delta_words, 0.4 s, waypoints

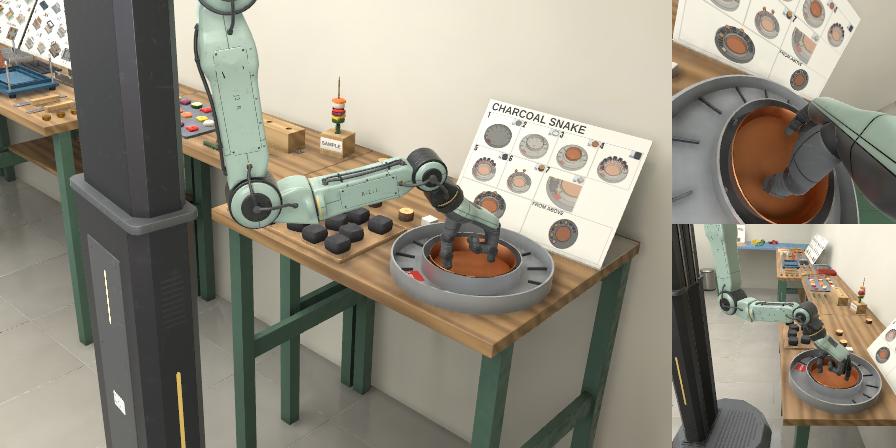R 307 804 1528, 2 100 0, 95 -2 32, 55, tips 20 7 149, 20 109 150, 7 52 89, -14 48 80. Base. Camera 836, 1 43 90, 100 -3 0

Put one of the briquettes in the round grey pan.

R right 0 close 19t500510500i500483500m500500500r500500500 B500500500
